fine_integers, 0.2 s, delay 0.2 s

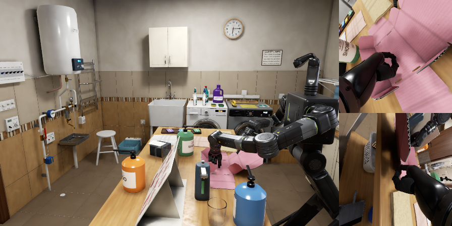R 329 -218 883, 34 -13 -93, 52 85 7, 0, tips 33 78 94, 29 110 121, 5 40 64, -10 38 59, -22 37 55. L 496 85 888, 1 25 -97, 5 97 25, 0, tips 33 -78 95, 28 -109 122, 5 -40 64, -10 -38 58, -22 -38 54. Base. Camera 589 1383 1537, 15 -96 -23, -99 -15 -1
32868,-21769,88313,7694,26563,-414,0,3310,7798,9422,2910,11010,12086,532,4038,6400,-955,3751,5906,-2173,3715,5484,49595,8502,88766,836,31097,3928,0,3299,-7807,9471,2842,-10946,12167,538,-4004,6417,-1003,-3754,5832,-2201,-3792,5439,0,0,0

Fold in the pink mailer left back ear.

38889,-21216,90247,7629,26433,-1409,0,3303,7810,9420,2875,10999,12138,528,4019,6432,-957,3756,5887,-2155,3718,5482,49468,8774,88078,826,31047,4411,0,3299,-7794,9482,2776,-10841,12218,535,-3971,6422,-1010,-3758,5825,-2175,-3800,5434,-1,-6,0
